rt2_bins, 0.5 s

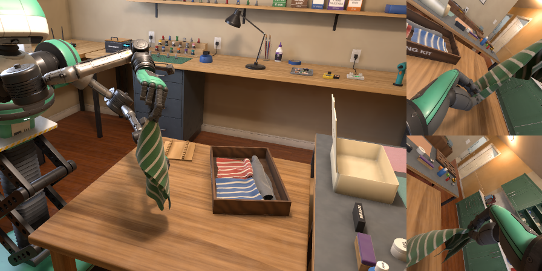R 658 -37 1101, 10 -46 -88, 86 -41 31, 0, tips 15 39 124, 24 52 126, 6 53 125, -10 43 55, -22 42 51. L 607 28 851, 22 -93 -30, -95 -27 13, 0, tips 15 -37 125, 24 -52 126, 6 -51 126, -10 -40 66, -22 -39 59. Base. Camera 1109 -728 1425, -36 84 -42, 91 41 4

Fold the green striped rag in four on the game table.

0 128 128 128 128 128 128 254 128 128 128 128 128 128 128 128 128 128 128 128 128 128 128 128 128 128 128 128 128 255 128 118 125 127 134 126 128 133 125 128 128 126 129 128 126 128 128 128
